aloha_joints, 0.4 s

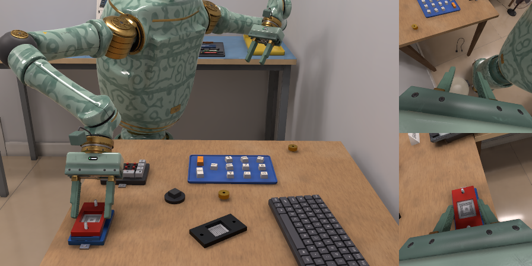R joints 76 100 -80 104 -153 65 66, 454 -676 38, 36 -55 -75, -83 -56 1, 55. L joints 75 62 -41 134 -96 94 -56, 398 147 177, -7 -65 -76, -99 10 0, 47. Torso joints 159. Base. Camera 1041 -1162 531, -51 76 -40, 83 55 0
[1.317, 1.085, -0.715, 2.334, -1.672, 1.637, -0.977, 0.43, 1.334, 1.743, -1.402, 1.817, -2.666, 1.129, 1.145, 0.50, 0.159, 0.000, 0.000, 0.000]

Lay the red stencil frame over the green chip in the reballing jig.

[1.316, 1.086, -0.714, 2.334, -1.670, 1.637, -0.978, 0.43, 1.333, 1.745, -1.397, 1.826, -2.669, 1.142, 1.140, 0.62, 0.159, 0.000, 0.000, 0.000]
